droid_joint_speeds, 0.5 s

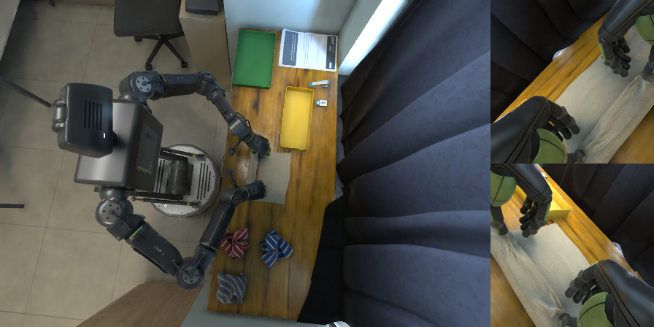R joints 74 39 -93 107 -137 57 -118, 498 -74 798, -1 6 -100, 93 36 1, 22, tips 15 28 124, 21 66 125, 4 66 125, -13 66 122, -28 68 110. L joints 41 31 -50 108 33 -76 35, 503 84 801, 1 -5 -100, -94 35 -2, 22, tips 15 -28 124, 21 -65 125, 4 -66 125, -12 -66 122, -27 -68 109. Torso joints 354. Base. Camera 467 -190 1922, -2 20 -98, 100 8 0

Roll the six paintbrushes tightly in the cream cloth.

[0.04, -0.08, 0.01, -0.22, 0.13, -0.08, -0.15, 0.69, 0.000, -0.007, -0.001, 0.000, 0.007, 0.000, 0.000, 0.008, 0.000, 0.000, 0.007, -0.001, 0.000, 0.006, 0.000, 0.10, -0.09, 0.01, -0.22, 0.05, 0.05, -0.10, 0.69, 0.000, 0.007, 0.000, 0.000, -0.006, 0.000, 0.000, -0.007, 0.000, 0.000, -0.006, 0.000, 0.000, -0.008, 0.000, 0.000, 0.000, 0.000, 0.000]
